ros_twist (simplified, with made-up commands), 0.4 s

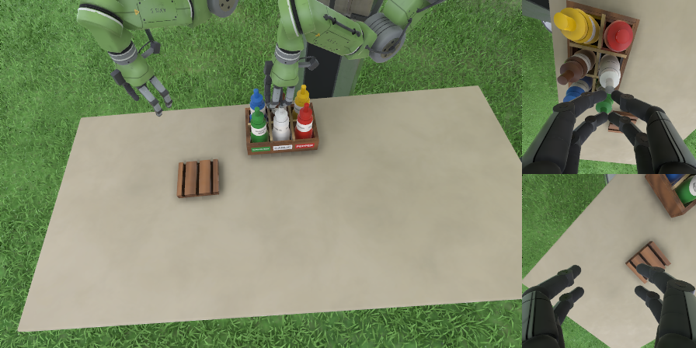R 498 -310 994, -2 0 -100, 18 98 0, 79, tips 19 -47 146, 18 47 147, -18 47 146, -18 -47 146. L 336 -5 967, 13 -15 -98, 75 66 0, 5, tips 19 10 146, 18 -11 147, -18 -8 147, -18 6 147. Base. Camera 841 251 1595, -40 -26 -88, -46 88 -5

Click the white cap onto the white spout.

right_twist: {linear: {x: 0.000, y: 0.000, z: 0.000}, angular: {x: 0.00, y: 0.00, z: 0.00}}
right_gripper: {position: 0.079}
right_thumb: {thumb_x: 0.000, thumb_y: 0.000, thumb_z: 0.000}
right_index: {index_x: 0.000, index_y: 0.000, index_z: 0.000}
right_middle: {middle_x: 0.000, middle_y: 0.000, middle_z: 0.000}
right_ring: {ring_x: 0.000, ring_y: 0.000, ring_z: 0.000}
left_twist: {linear: {x: 0.000, y: 0.000, z: -0.006}, angular: {x: 0.00, y: 0.00, z: 0.00}}
left_gripper: {position: 0.000}
left_thumb: {thumb_x: 0.000, thumb_y: -0.008, thumb_z: -0.002}
left_index: {index_x: 0.000, index_y: 0.009, index_z: -0.002}
left_middle: {middle_x: 0.000, middle_y: 0.004, middle_z: -0.003}
left_ring: {ring_x: 0.000, ring_y: -0.005, ring_z: -0.003}
cmd_vel: {linear: {x: 0.000, y: 0.000}, angular: {z: 0.000}}
